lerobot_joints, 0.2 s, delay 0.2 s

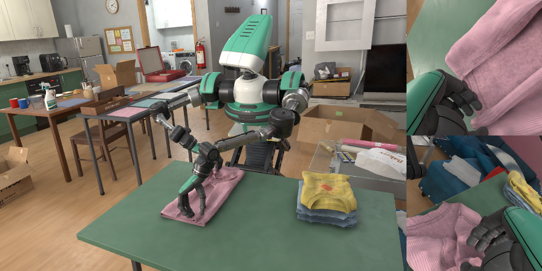R joints 77 54 -76 110 117 -64 -67, 407 -67 49, -7 19 -98, -32 93 20, 23, tips 15 28 124, 21 66 125, 4 66 125, -12 66 122, -28 68 109. L joints 91 5 -79 42 77 -60 -52, 706 11 33, 29 33 -90, -20 94 28, 23, tips 15 -28 124, 21 -66 125, 4 -66 125, -12 -67 122, -27 -68 109. Torso joints 168. Base. Camera 1428 480 628, -82 -47 -34, -47 88 -9
{"right_j1.pos": 76.8, "right_j2.pos": 54.5, "right_j3.pos": -75.9, "right_j4.pos": 109.7, "right_j5.pos": 117.1, "right_j6.pos": -63.6, "right_j7.pos": -66.9, "right_grip.pos": 23, "right_thumb_x.pos": 15.1, "right_thumb_y.pos": 28.2, "right_thumb_z.pos": 124.0, "right_index_x.pos": 21.1, "right_index_y.pos": 65.7, "right_index_z.pos": 125.3, "right_middle_x.pos": 3.9, "right_middle_y.pos": 65.9, "right_middle_z.pos": 125.5, "right_ring_x.pos": -12.1, "right_ring_y.pos": 65.7, "right_ring_z.pos": 121.9, "right_little_x.pos": -27.8, "right_little_y.pos": 68.4, "right_little_z.pos": 109.5, "left_j1.pos": 91.2, "left_j2.pos": 5.1, "left_j3.pos": -79.3, "left_j4.pos": 42.3, "left_j5.pos": 77.4, "left_j6.pos": -60.2, "left_j7.pos": -51.6, "left_grip.pos": 24, "left_thumb_x.pos": 15.0, "left_thumb_y.pos": -27.9, "left_thumb_z.pos": 124.0, "left_index_x.pos": 21.1, "left_index_y.pos": -65.8, "left_index_z.pos": 125.1, "left_middle_x.pos": 3.7, "left_middle_y.pos": -66.2, "left_middle_z.pos": 125.4, "left_ring_x.pos": -12.5, "left_ring_y.pos": -66.5, "left_ring_z.pos": 121.8, "left_little_x.pos": -27.3, "left_little_y.pos": -67.9, "left_little_z.pos": 109.5, "t1.pos": 168.0, "forward.pos": 0.0, "left.pos": 0.0, "turn_left.pos": 0.0}

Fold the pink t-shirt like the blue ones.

{"right_j1.pos": 81.8, "right_j2.pos": 60.8, "right_j3.pos": -79.5, "right_j4.pos": 115.2, "right_j5.pos": 109.8, "right_j6.pos": -62.2, "right_j7.pos": -56.9, "right_grip.pos": 24, "right_thumb_x.pos": 15.0, "right_thumb_y.pos": 28.3, "right_thumb_z.pos": 124.0, "right_index_x.pos": 21.0, "right_index_y.pos": 65.1, "right_index_z.pos": 125.3, "right_middle_x.pos": 3.8, "right_middle_y.pos": 66.5, "right_middle_z.pos": 125.6, "right_ring_x.pos": -12.1, "right_ring_y.pos": 65.9, "right_ring_z.pos": 122.0, "right_little_x.pos": -27.3, "right_little_y.pos": 67.9, "right_little_z.pos": 108.7, "left_j1.pos": 90.6, "left_j2.pos": 3.1, "left_j3.pos": -77.7, "left_j4.pos": 41.0, "left_j5.pos": 78.1, "left_j6.pos": -58.3, "left_j7.pos": -49.2, "left_grip.pos": 24, "left_thumb_x.pos": 15.4, "left_thumb_y.pos": -27.2, "left_thumb_z.pos": 124.9, "left_index_x.pos": 21.1, "left_index_y.pos": -65.6, "left_index_z.pos": 125.1, "left_middle_x.pos": 3.7, "left_middle_y.pos": -66.2, "left_middle_z.pos": 125.4, "left_ring_x.pos": -12.6, "left_ring_y.pos": -66.7, "left_ring_z.pos": 121.7, "left_little_x.pos": -27.2, "left_little_y.pos": -67.3, "left_little_z.pos": 108.9, "t1.pos": 167.0, "forward.pos": 0.0, "left.pos": 0.1, "turn_left.pos": 0.0}
